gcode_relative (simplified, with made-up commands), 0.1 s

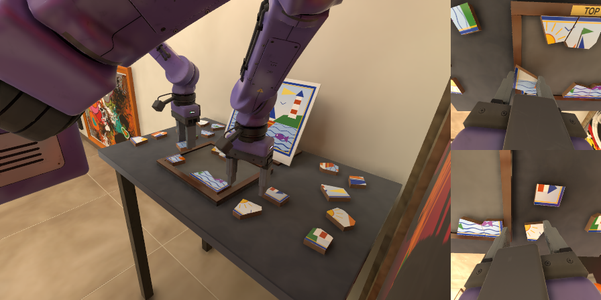R 423 -245 855, 1 1 -100, 22 -98 -1, 71. L 470 37 862, 0 0 -100, -20 -98 0, 48. Base. Camera 31 -531 1179, 66 60 -44, 68 -73 2

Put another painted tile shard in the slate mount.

T1 G91 G1 X-2.8 Y-5.2 Z-1.9
T2 G91 G1 X-0.1 Y-3.9 Z-3.3 A-0.1 B-0.1 C1.8 S41.9
